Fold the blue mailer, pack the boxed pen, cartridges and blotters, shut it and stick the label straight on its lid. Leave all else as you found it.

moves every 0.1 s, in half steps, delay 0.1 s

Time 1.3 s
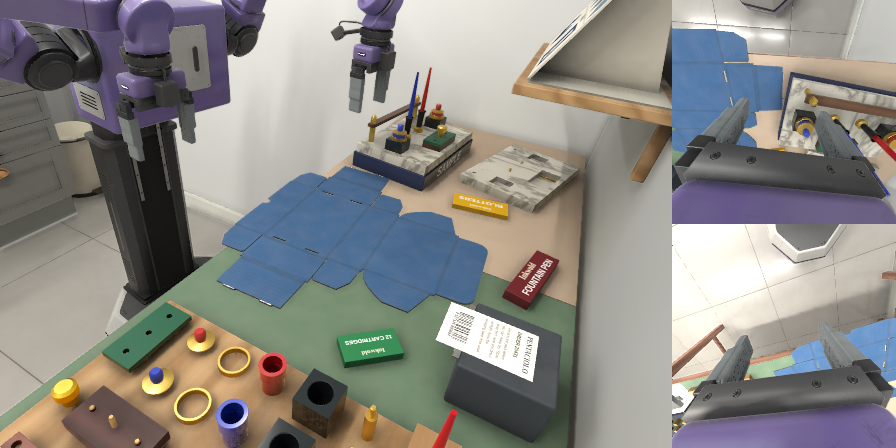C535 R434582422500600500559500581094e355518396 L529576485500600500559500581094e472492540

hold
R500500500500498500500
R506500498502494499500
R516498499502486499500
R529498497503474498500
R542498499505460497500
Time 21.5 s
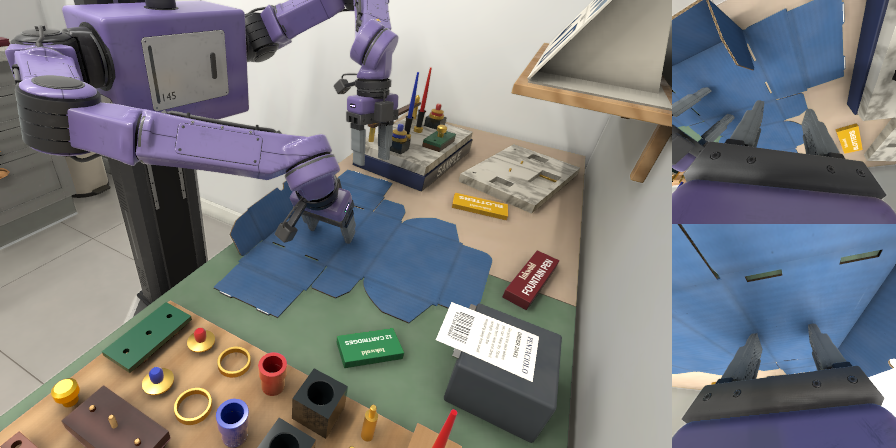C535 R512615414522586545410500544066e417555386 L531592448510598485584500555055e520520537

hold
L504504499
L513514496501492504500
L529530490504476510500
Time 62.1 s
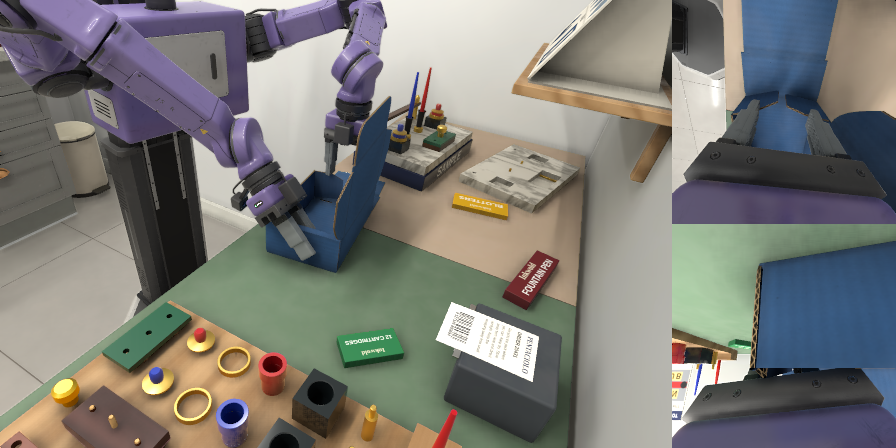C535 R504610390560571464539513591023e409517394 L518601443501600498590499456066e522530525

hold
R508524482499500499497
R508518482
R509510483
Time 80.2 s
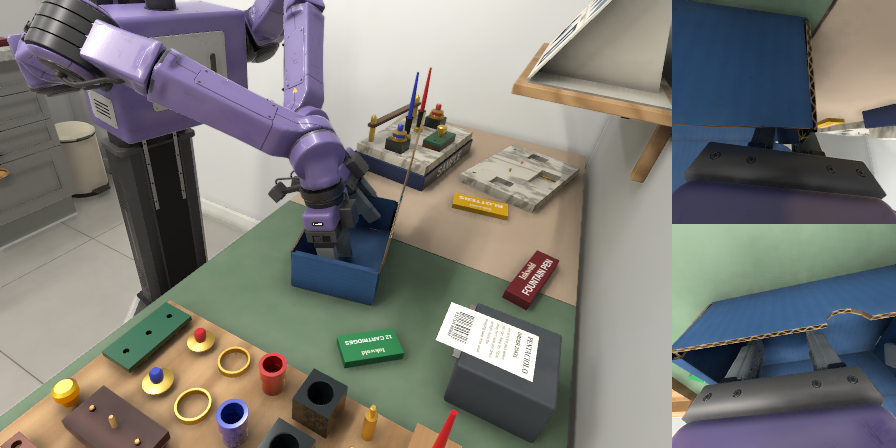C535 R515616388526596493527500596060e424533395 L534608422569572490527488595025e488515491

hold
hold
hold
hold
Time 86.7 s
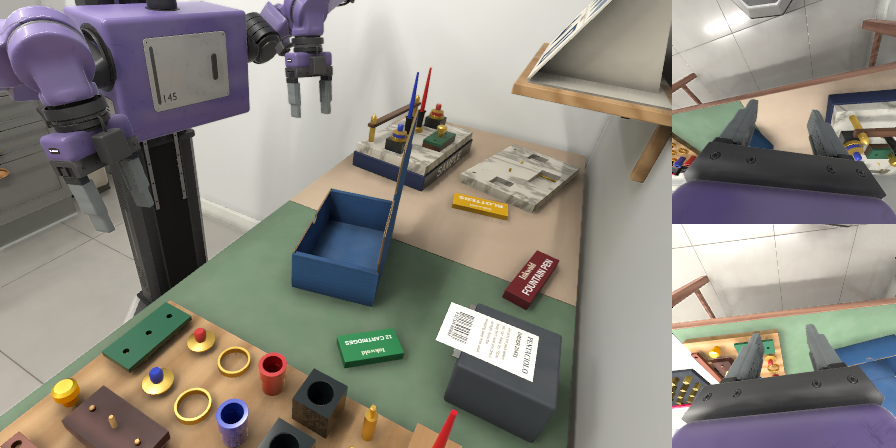C535 R437586373521598494540497591060e343544386 L497583482510597480582503558070e512520574

R497498503
hold
hold
hold
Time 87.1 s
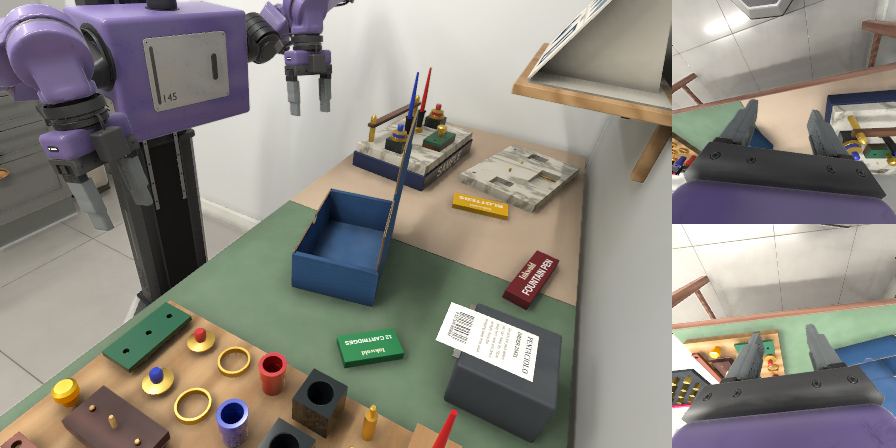C535 R436586374521598494540497591060e342545386 L497582483510597480582503558070e512520575

R500496500 L500496500
R500484500e500482500 L500484500e500484500
R500466500e500464500 L500468500e500468500
R500450500e500450500 L500450500e500452500
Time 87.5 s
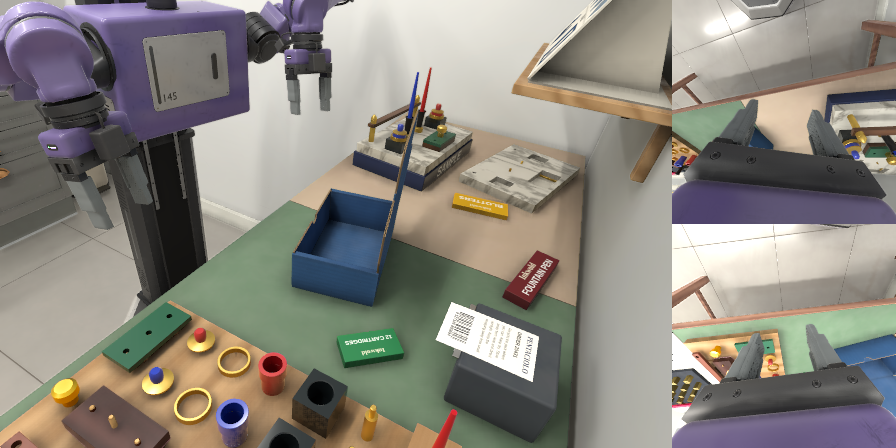C535 R436584374521598494540497591060e342544386 L497580483510597480582503558070e512519575

R501436501e500442500 L499436501e499444501
R500434500e501440499 L499434501e499442501
R500436500e500440500 L500436500e499440501
R500442500e500442500 L500442500e500442500
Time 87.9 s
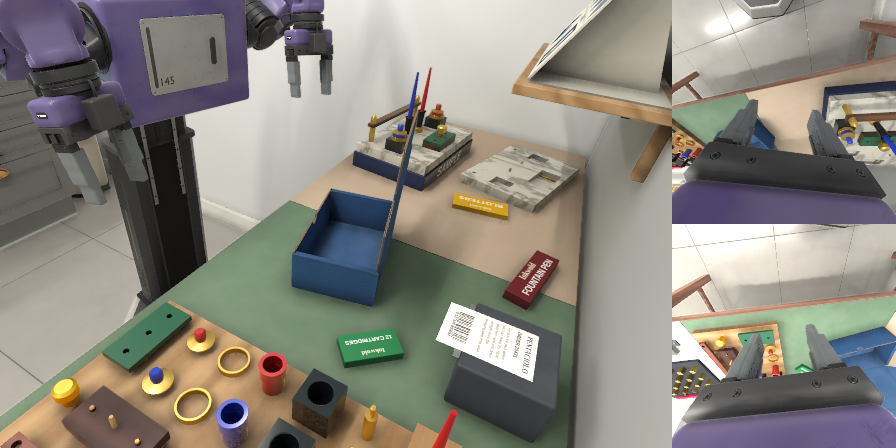C535 R436574374521598494540497591060e343535386 L497570483510597480582503558070e511511575

R500444500e500442500 L500444500e499442499
R500446500e500444500 L500446500e500444500
R500444500e500444500 L500444500e500444500
R499444501e500446500 L500446500e500444500
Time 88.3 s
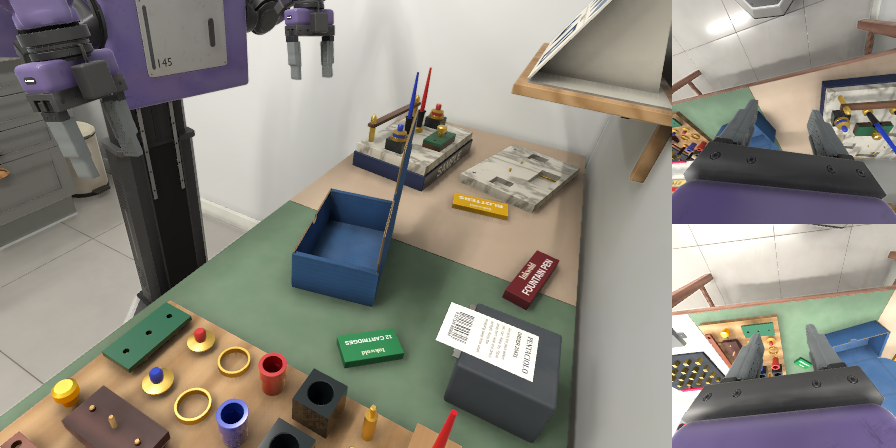C535 R436565374521598494540497591060e342526386 L497561483510597480582503558070e511501575

R500446500e500446500 L500446500e500446500
R500452500e500450500 L500452500e501448499
R500466500e499458499 L500464500e504456499
hold
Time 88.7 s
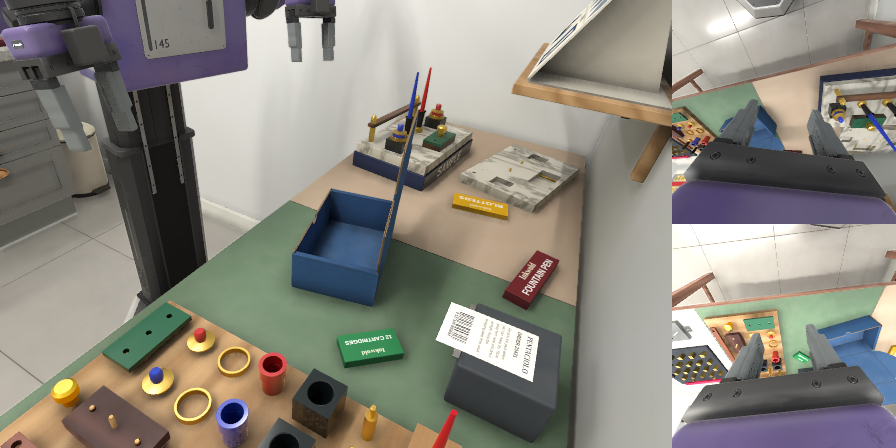C535 R436556374521598494540497591060e342517386 L497552483510597480582503558070e511492575

hold
hold
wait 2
B500500499
B503500494
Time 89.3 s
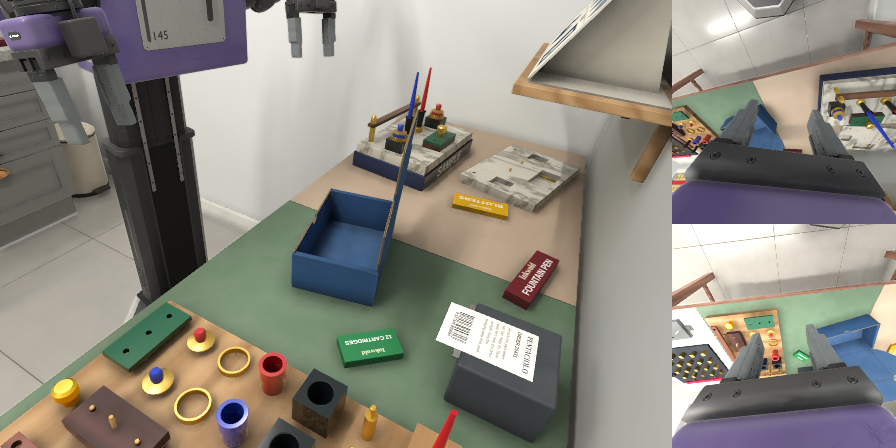C535 R436555374521598494540497591060e342514386 L497551483510597480582503558070e512489575

B507500485
B511500474
B515499464
R499500496 B520499455
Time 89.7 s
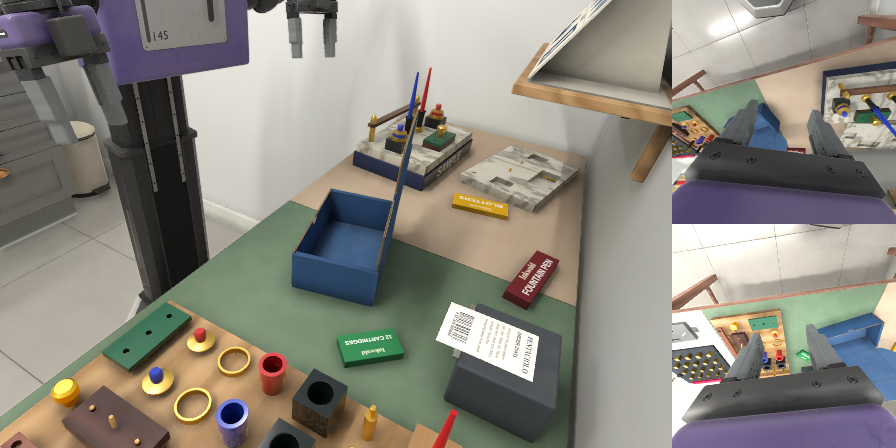C535 R433554372521598493544497590060e340514387 L497551479510597480584503555070e516489570

B524499447
R498500499 L500500497 B527499440
B530498432
B532498426
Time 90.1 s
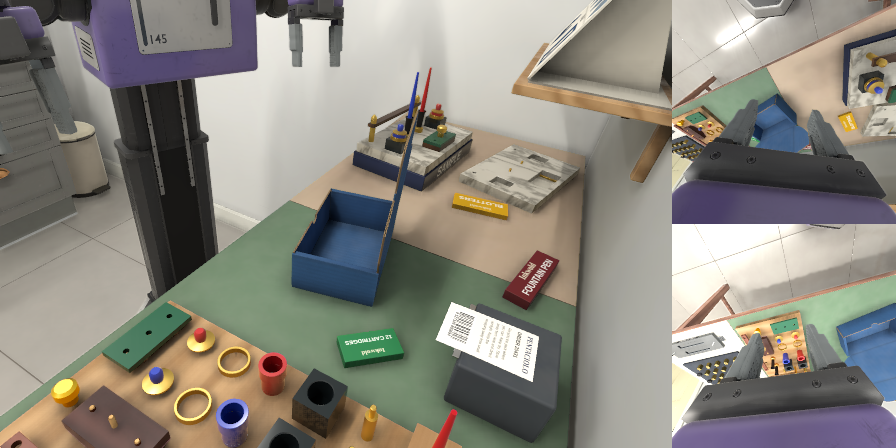C535 R420554362520598490556497583060e330514391 L499551459507597479591503542070e531489546

R497500498 B534497421
B536497418
B538497416
B538497416
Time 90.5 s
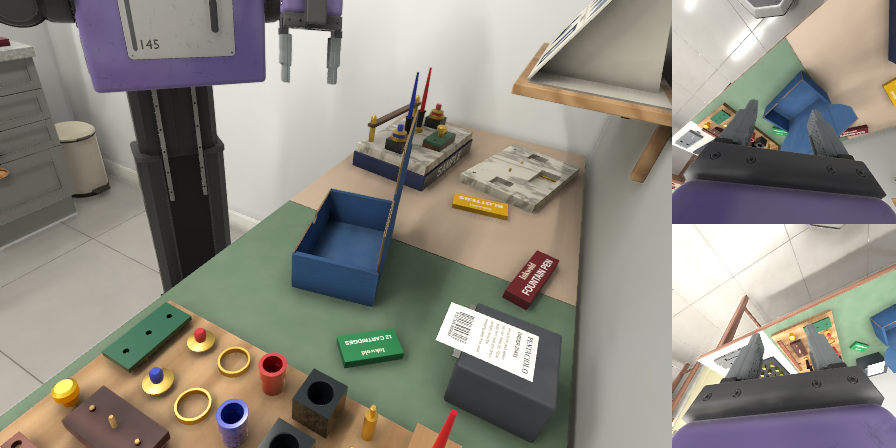C535 R397554353517598486573497568060e316514401 L496551429502597478598503521070e546488507

L499500497 B538497414
L498500499 B538497414
B537497417
B536497420
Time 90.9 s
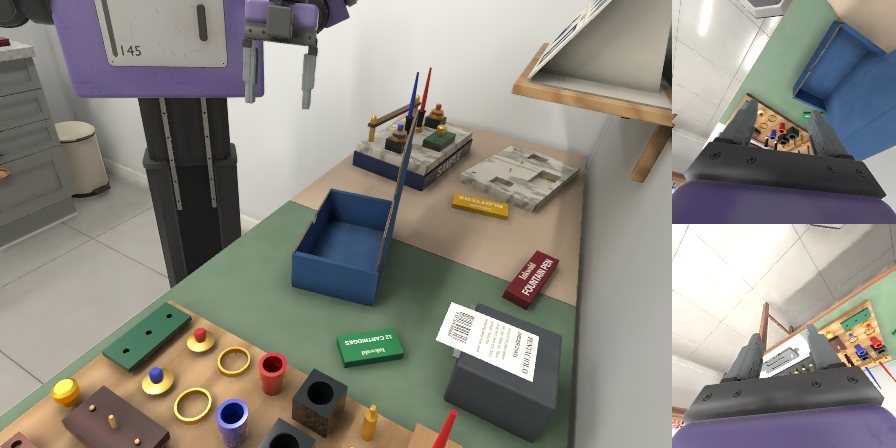C535 R371554348513598482587497548060e303514414 L485551398496597478600503497070e553488462

B534497425
R500500502 B531497431
B528498438
B525498446
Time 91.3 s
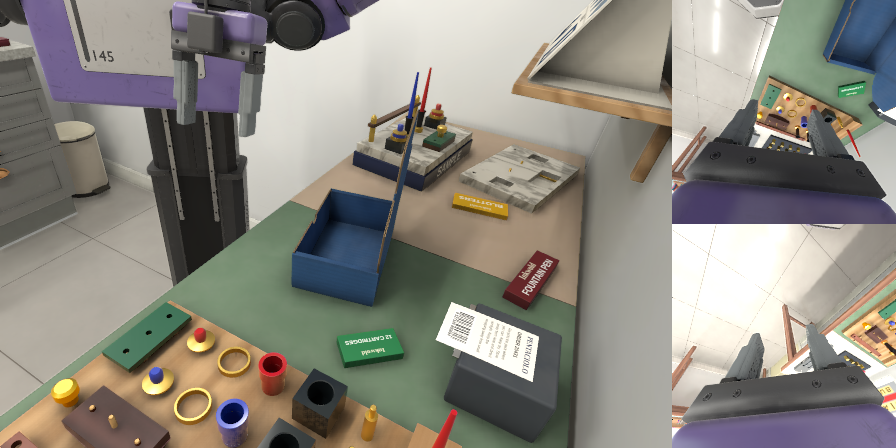C535 R347554349509598480596497528060e295514429 L469551372492598480597503475070e549488420

R502498502 B522498453
B518499460
L502498502 B513499470
B509499480
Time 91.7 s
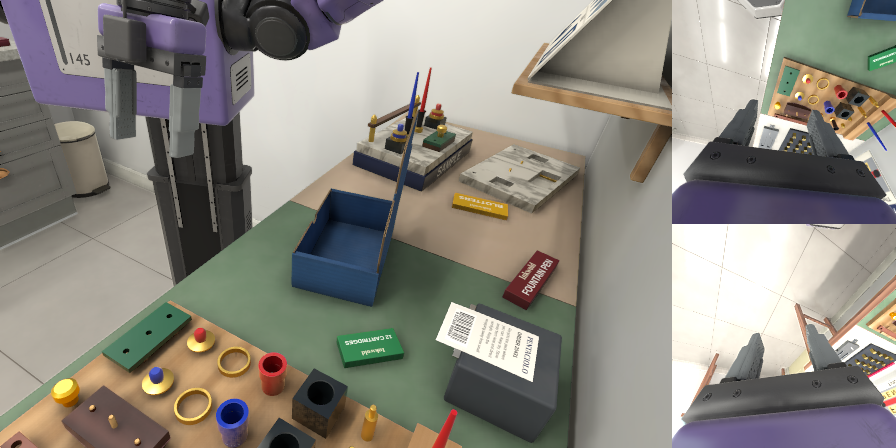C535 R331554352506598479599497514060e292514438 L456551358489598481592503461070e542488394

R502498502 B505499488
L503500505 B502499498
R502500500 B500499505
L502500501 B500499513
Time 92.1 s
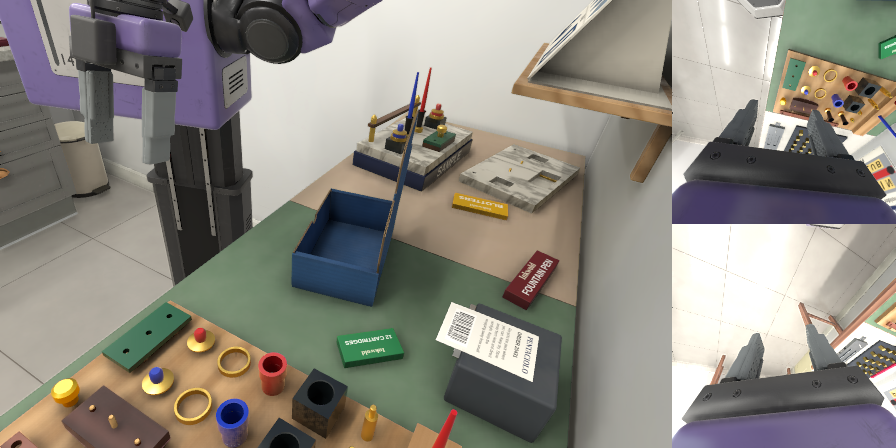C535 R328554353505598479599497510060e291514441 L452551355488598481591503458070e540488387

R502500500 B500499520
B500499527
B501499534
R502498500 B501499540
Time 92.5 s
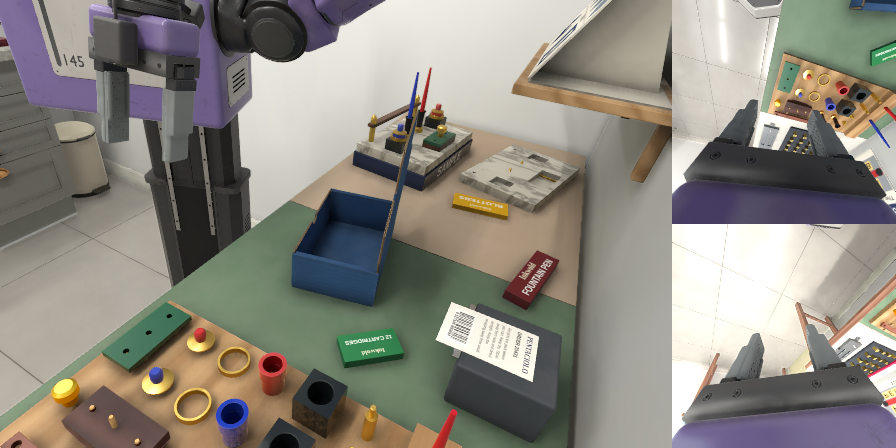C535 R333554348506598479599497516060e292514433 L457551356489597481593503463070e543489393

L502500500 B502499547
R502500498 B502499553
B502499559
R502500498 B502499564
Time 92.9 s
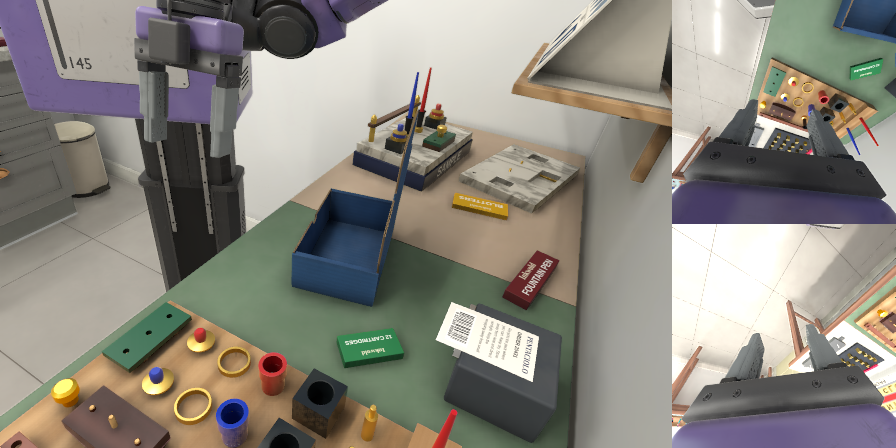C535 R346554336509598480596497528060e295513416 L469551360492597479597503475070e549489408

L502500502 B502499568
B502499572
R502500500 L502500502500498500500 B502499577
B503499580
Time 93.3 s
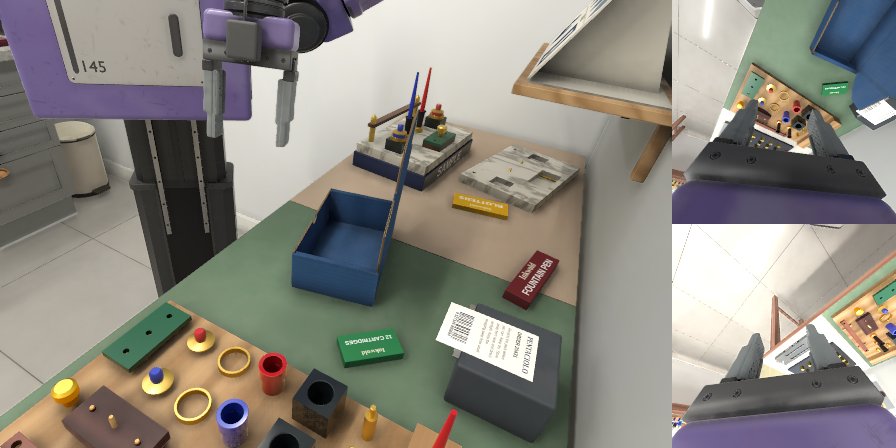C535 R369554322512598482589497546060e303513390 L484551369496597478600503494070e554489432

B503499583
B503499586
B503499589
B504499590
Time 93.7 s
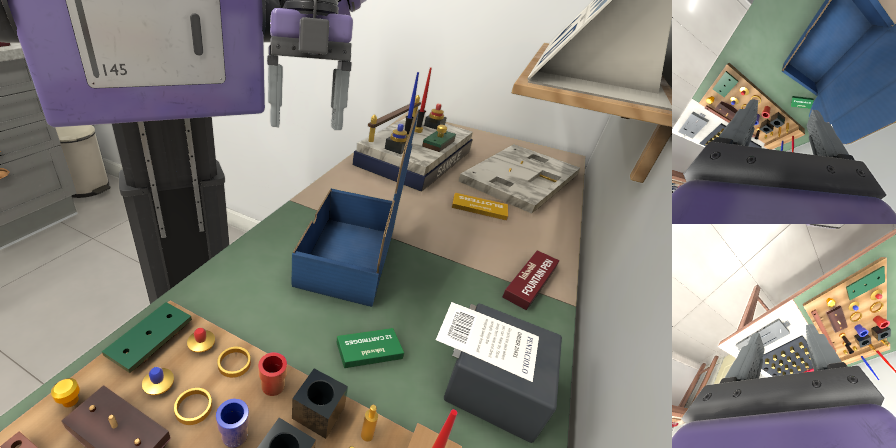C535 R400554311516598485576497565060e320513362 L501551384501597478598503518070e554489461

B504499591
B504499592
B503499592
B503499591
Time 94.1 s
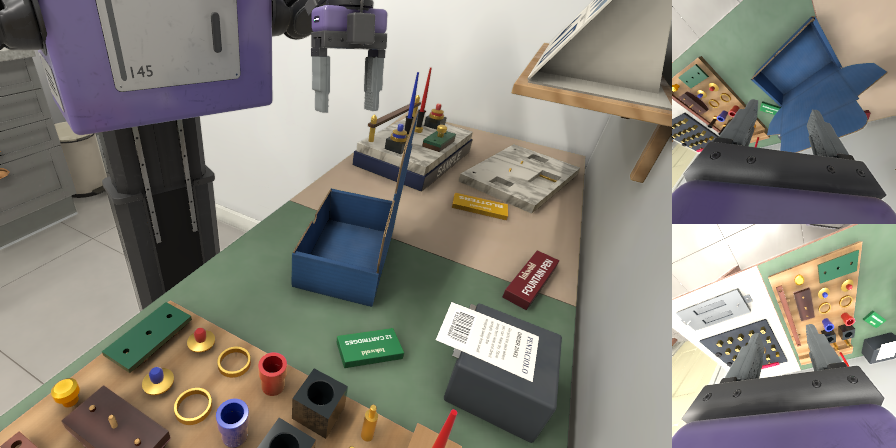C535 R435554307519598490557497582060e345513337 L514551404507597479591503542070e546489491

B504499589
B504499587
B504499585
B504499583
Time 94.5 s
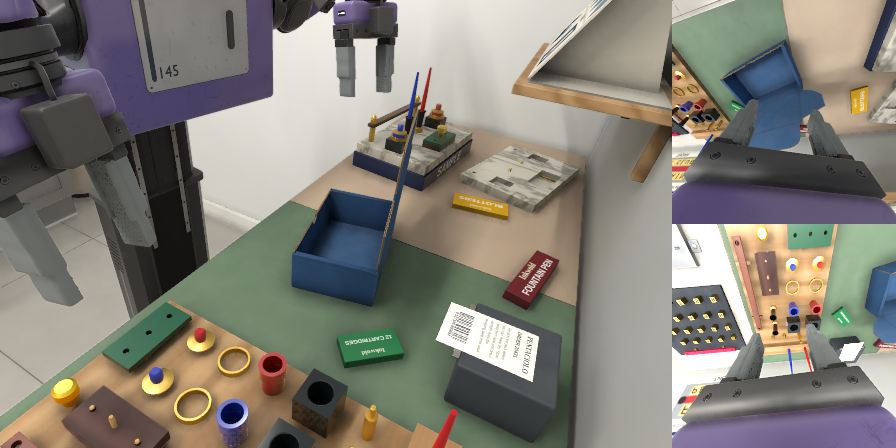C535 R469554313521598495535497594060e375513319 L522551426512597481577503563070e531489519

B504498579
B503498576
B503498571
B503498565
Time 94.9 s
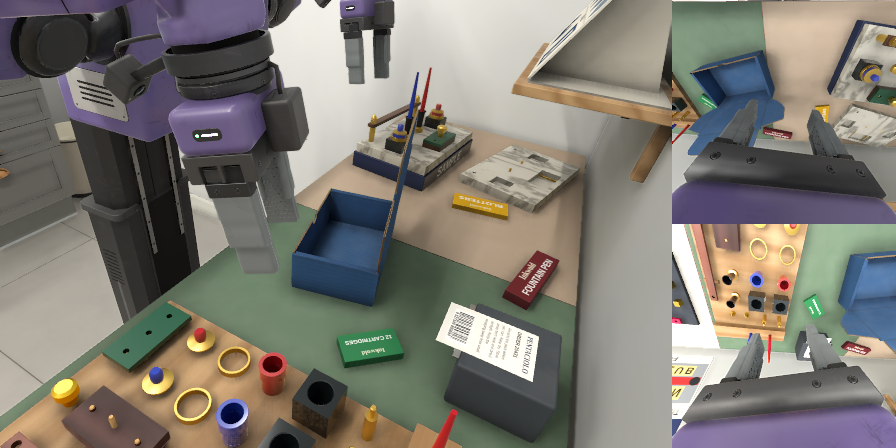C535 R499554325522598500512497599060e405513309 L524551447516597484561503579070e512489540

B503498560
B502498555
R497500499 L499500498 B502498549
B502498543
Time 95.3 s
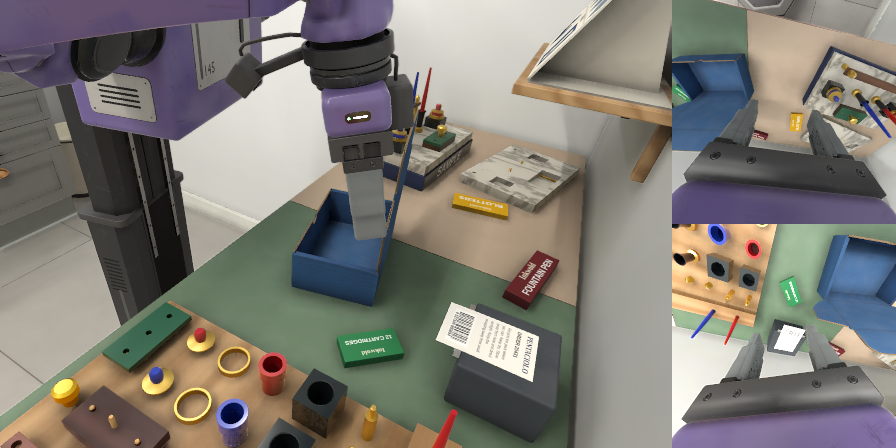C535 R519554339522598504495497600060e429513307 L523551464518597487546503589070e495489552

B502498536
B501498530
B501498522
L500500498 B501498515
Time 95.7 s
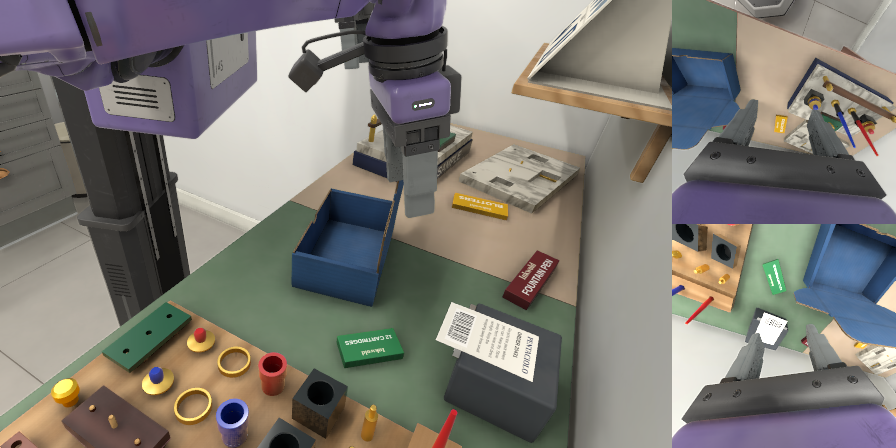C535 R530554349521598506484497599060e444513308 L520551473520597489536503593070e483489559

R498500498 L500500498500502500500 B501498508
hold
hold
hold
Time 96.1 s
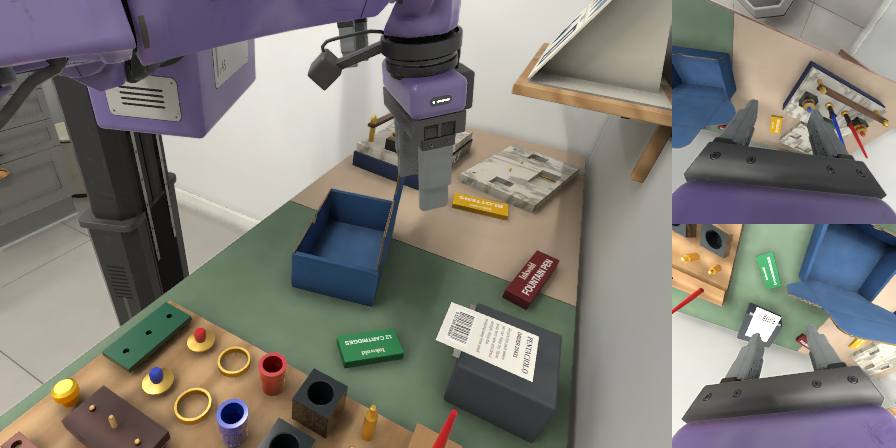C535 R533554352521598507481497598060e449514308 L520551476520597490534503594070e480489560

L500498500
R500498500
hold
hold
R524516511501494496500 L521514493500500498500 B500500500
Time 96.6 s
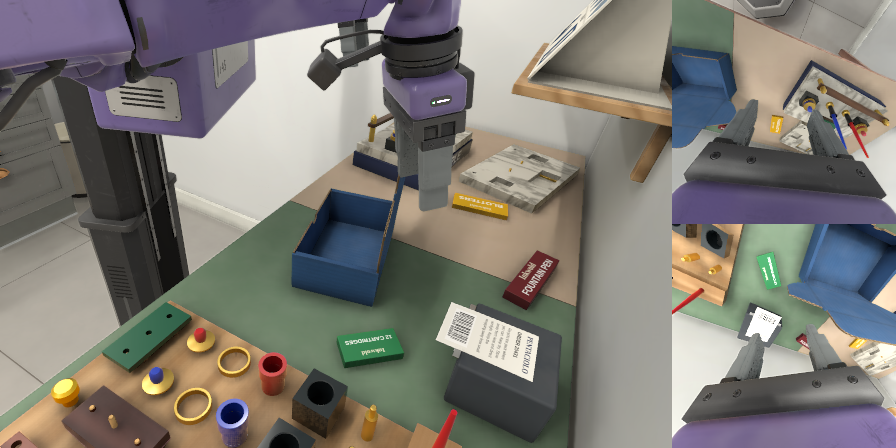C535 R533554352521598507481497598060e448514308 L520551476520597490534503594070e480488560

R548534525503486493500 L546532483499500496500
R583560540506476489500e559454517 L581554472499500494500
R609576552508470485500e583452526 L605570462499498492500
R626586558509466480500e600462533 L621580457499498490500
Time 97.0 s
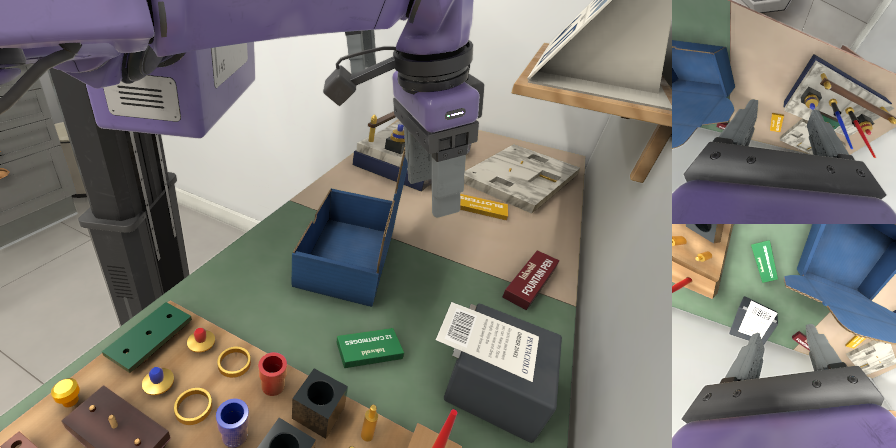C535 R539559355523597509475496597060e453509309 L526555474521597490534503594070e485487557

R631588561509464478500e611476540 L625584455497498490500
R629588564509462478500e616496545 L625584455497500490500
R629588566509462478508e617516549 L625582455496500488505
R629588566509462478500e615538553 L624584453496500488500
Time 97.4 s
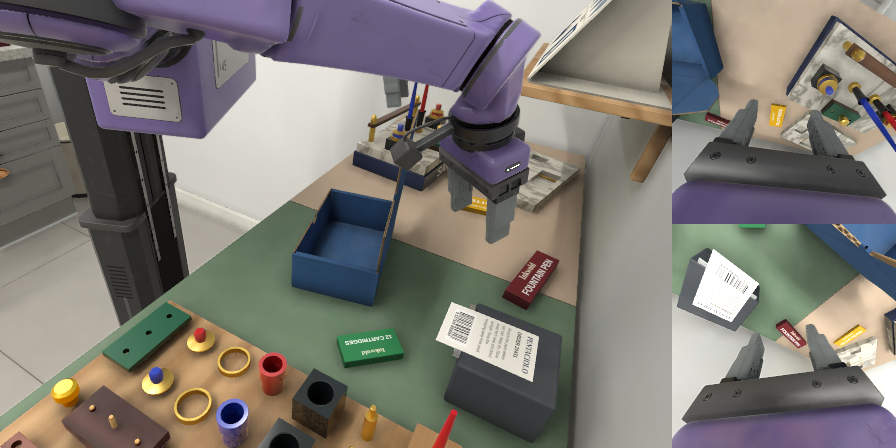C535 R560573364529594519456495590060e471503316 L546568466526596489533502594070e500488545

R631588563511464478500 L626584453498498488506
R629590564511464478500 L626584453498498488500e572560425
R627588562511466480500 L626582453498498488500
R610578556509470480500 L625582455496500488500
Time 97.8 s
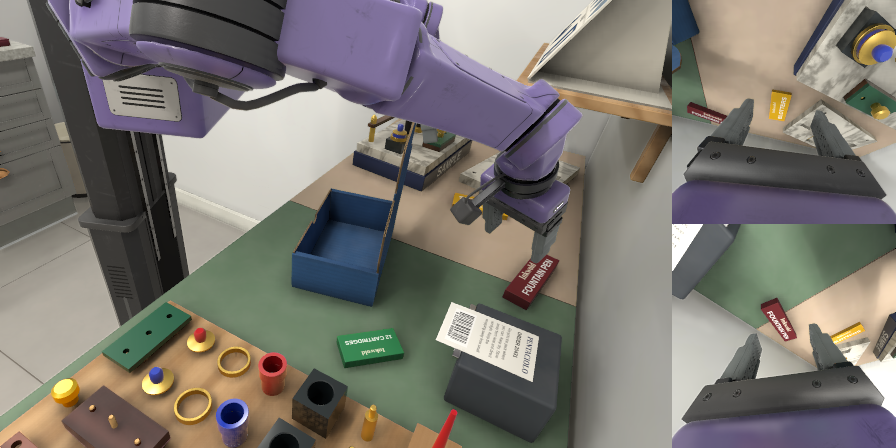C535 R581587375534589531438497578068e490511325 L566582459531594489533501594081e513495532

R590562545508476485500 L623580455496500488500
R555538528504484489500 L605570462497500490500e542576429
R528518514 L584556469499498490500
L552534480
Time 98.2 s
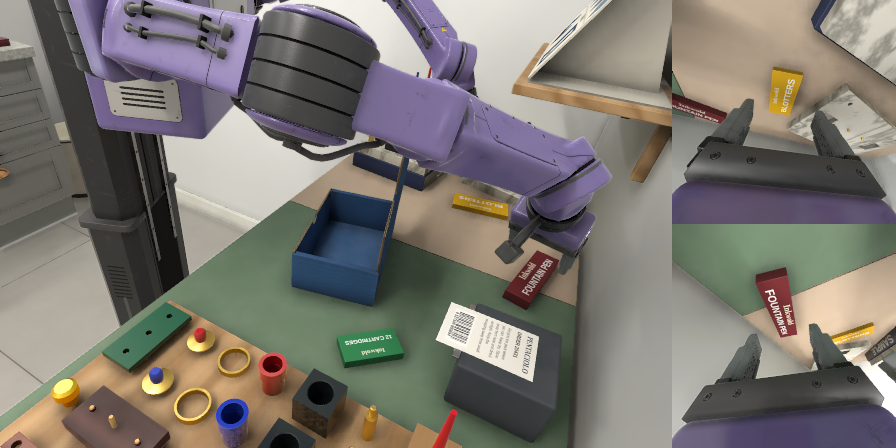C535 R597599383535584540426499568068e502524336 L587595451536593488533500595081e522507519

L525516490
hold
hold
hold
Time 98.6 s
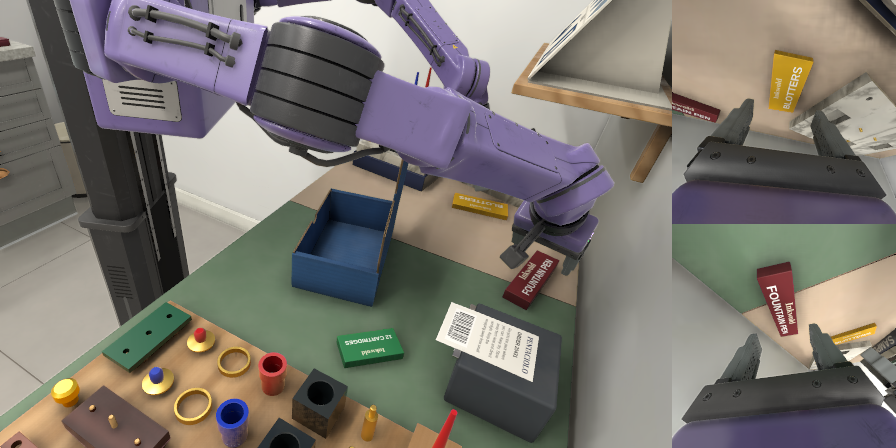C535 R598599383536584541426500567068e503525337 L593600449538592488532500595081e524513514

hold
hold
hold
R503524506 L506524499
R506548511 L512548496498502500500
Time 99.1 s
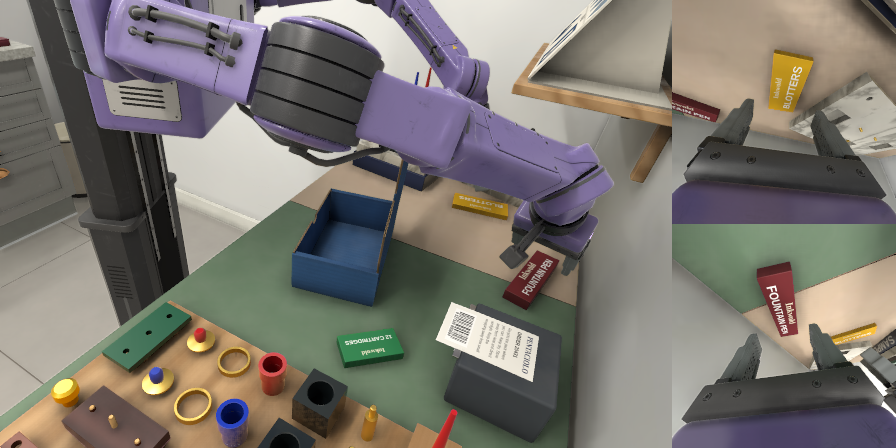C535 R598599383536584541426500567068e503525337 L593600449539591487532500595081e524512514

R509570517 L516570496
R513572518 L518572495
R510564515 L514564496e507550479
R508548511500500498500 L510550497
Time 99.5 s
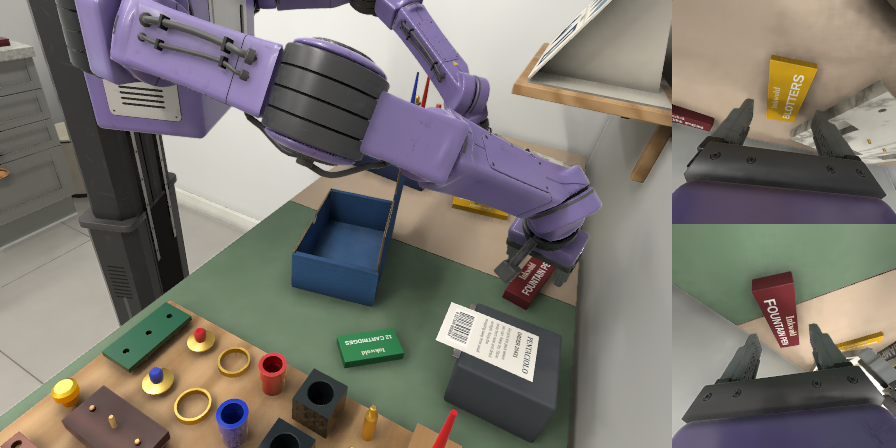C535 R599608385536584541425500567068e505530341 L595609448538591487533500595081e525518511

R503530508 L504530497
R501514504500500498497 L502512498500500500497
hold
R500500500500500500497 L500500500500500500497
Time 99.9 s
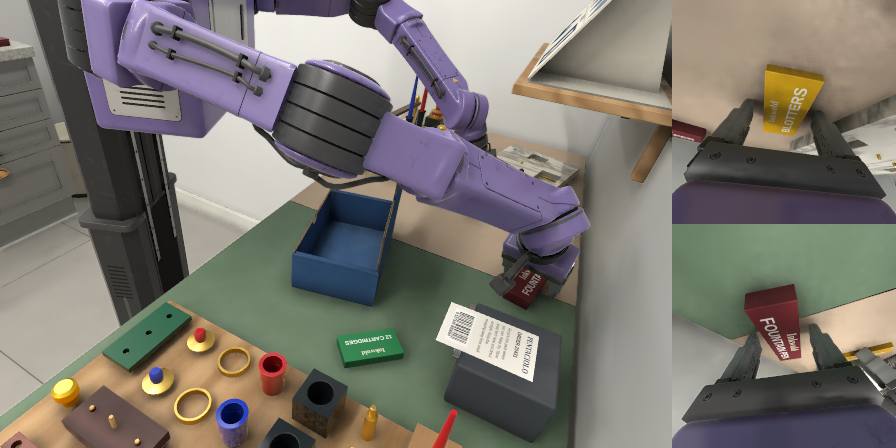C535 R600615387536584541425500567065e506534345 L597615448538591486533500594078e526524509

R500498500
R500498500500500500497 L500500500500500500497
hold
R500500500500500500497 L500500500500500500497
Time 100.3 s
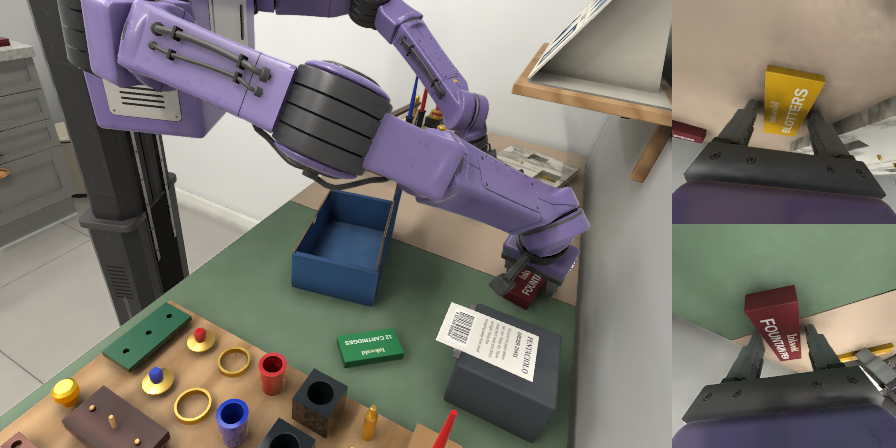C535 R600615387536584541425500567059e506534345 L597615448538591486533500594072e526524509

hold
R500500500500500500497 L500500500500500500497
hold
R500498500500500500497 L500498502500500500497
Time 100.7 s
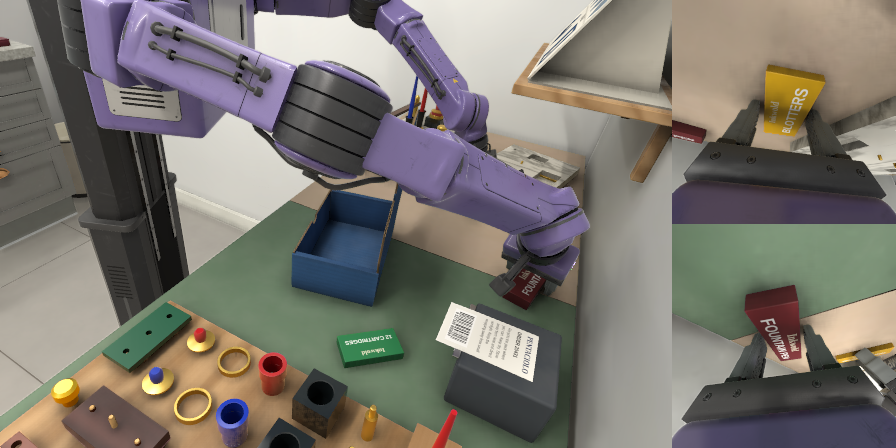C535 R600615387536584541425500567053e506534345 L597615448538591486533500594066e526524509

hold
R500500500500500500497 L500500500500500500497
R500500500 L498500500
R500500500500500500497 L498500500500500500497
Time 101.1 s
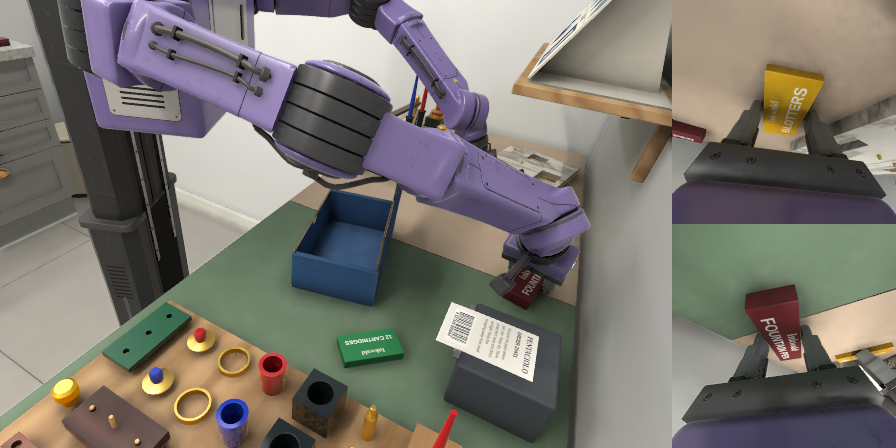C535 R600615387536584541425500567047e506534345 L597615448538591486533500594060e526524509

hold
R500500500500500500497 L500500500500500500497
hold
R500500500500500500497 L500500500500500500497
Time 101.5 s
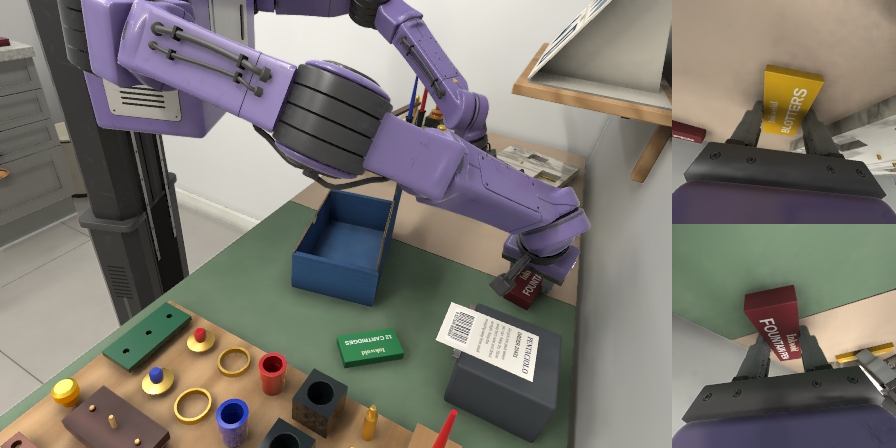C535 R600615387536584541425500567042e506534345 L597615448538591487533500594055e526524509

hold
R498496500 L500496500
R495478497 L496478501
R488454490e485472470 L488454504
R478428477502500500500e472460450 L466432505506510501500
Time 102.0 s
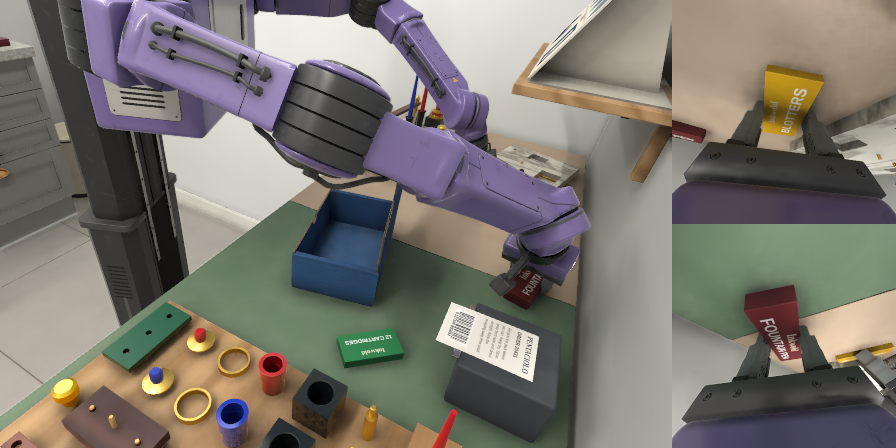C535 R600614387536584541425500567041e506534344 L597615448538592487533500594054e526523509

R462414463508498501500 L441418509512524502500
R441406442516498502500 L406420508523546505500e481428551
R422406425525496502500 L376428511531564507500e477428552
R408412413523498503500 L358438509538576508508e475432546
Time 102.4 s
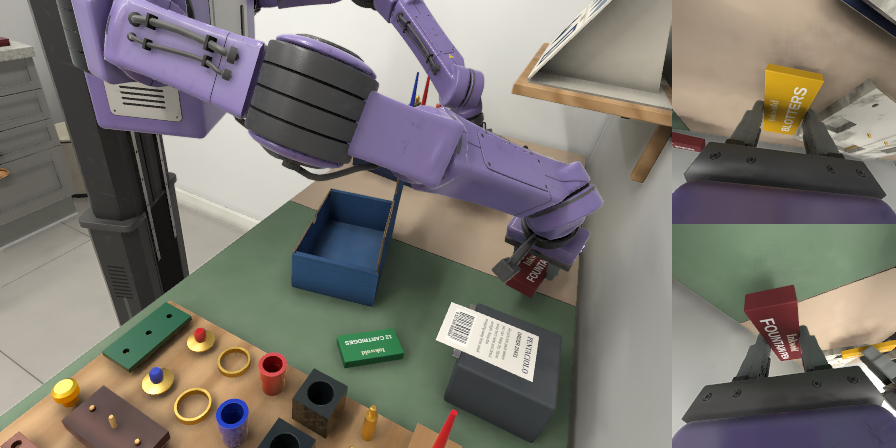C535 R595602381536582544425498566041e500527334 L589603449536593488543495590055e524513515

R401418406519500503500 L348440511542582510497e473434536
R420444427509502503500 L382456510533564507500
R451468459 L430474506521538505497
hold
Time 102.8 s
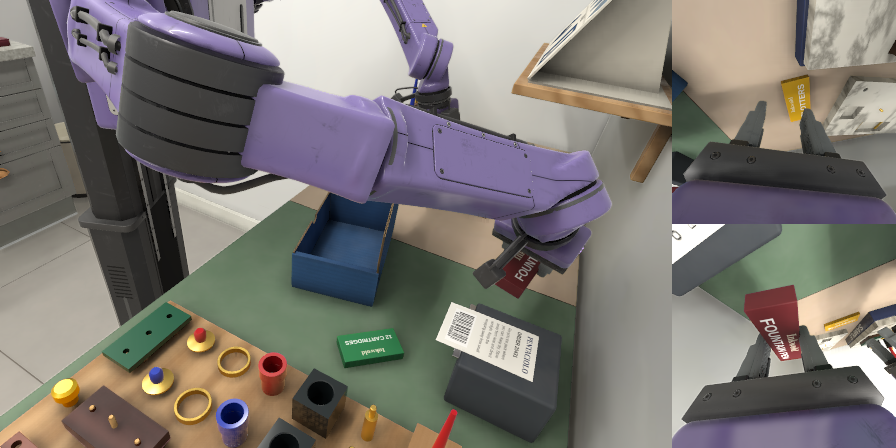C535 R580588367536578552426490566041e482523318 L566593450528596494576481562049e520502522

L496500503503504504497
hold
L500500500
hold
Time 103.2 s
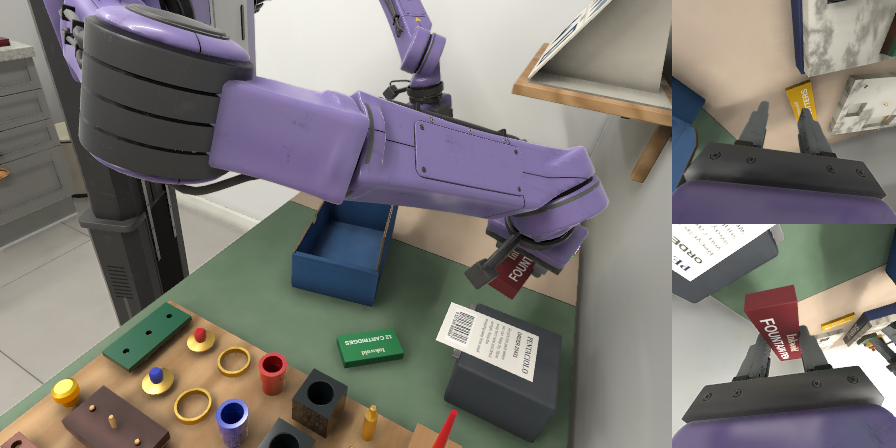C535 R578587365535578552426489566041e480522317 L563592451526596496581480556043e519501522

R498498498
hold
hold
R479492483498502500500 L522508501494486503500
